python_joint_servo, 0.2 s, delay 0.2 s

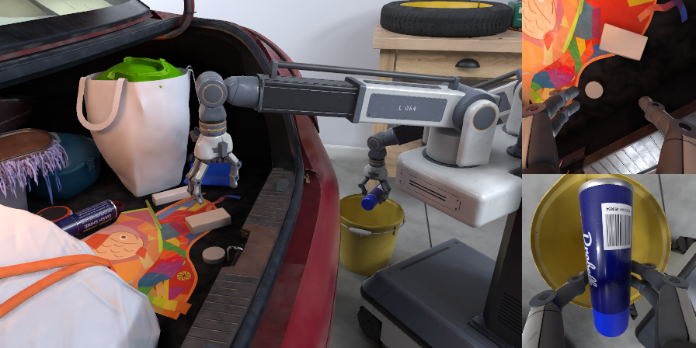R joints -13 59 157 -2 -60 166, 535 -63 328, 0 -3 -100, -88 -47 1, 48, tips 0 -32 145, 12 33 146, -12 33 146. L joints 72 98 196 3 -98 29, 254 748 710, 5 -1 -100, 17 -99 2, 85, tips 0 52 145, 12 -50 147, -12 -50 147. Torso joints 357. Camera -618 1126 1193, 78 -45 -43, -51 -86 -2
right.servo_j([-0.230, 1.037, 0.157, -0.034, -1.039, 2.904])
right.gripper.move(0.048)
right.move_thumb(0.000, -0.032, 0.145)
right.move_index(0.012, 0.033, 0.146)
right.move_middle(-0.012, 0.033, 0.146)
left.servo_j([1.253, 1.714, 0.196, 0.054, -1.702, 0.497])
left.gripper.move(0.085)
left.move_thumb(0.000, 0.052, 0.145)
left.move_index(0.012, -0.050, 0.147)
left.move_middle(-0.012, -0.050, 0.147)
torso.move(0.357)

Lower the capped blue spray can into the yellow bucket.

right.servo_j([-0.231, 1.038, 0.157, -0.036, -1.040, 2.906])
right.gripper.move(0.033)
right.move_thumb(0.000, -0.003, 0.134)
right.move_index(0.012, 0.009, 0.140)
right.move_middle(-0.012, 0.009, 0.140)
left.servo_j([1.306, 1.616, 0.215, 0.003, -1.620, 0.434])
left.move_thumb(0.000, 0.053, 0.145)
left.move_index(0.012, -0.051, 0.146)
left.move_middle(-0.012, -0.051, 0.147)
